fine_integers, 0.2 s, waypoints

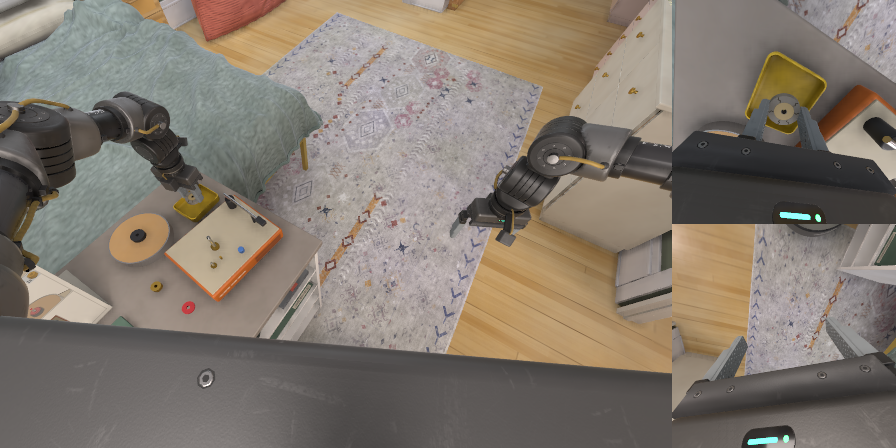R 482 -299 136, 1 -1 -100, 0 100 -1, 110. L 585 486 56, 0 0 -100, -22 -98 0, 40. Base. Camera 117 37 754, 51 2 -86, 8 -100 2
48211,-29905,13553,1,31354,-106,11000,58453,48622,5577,31226,-3402,-71,3978,0,0,0

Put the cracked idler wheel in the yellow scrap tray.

48217,-29901,13555,2,31351,-102,11000,58650,48754,5533,31226,-3398,-80,124,2,5,-2
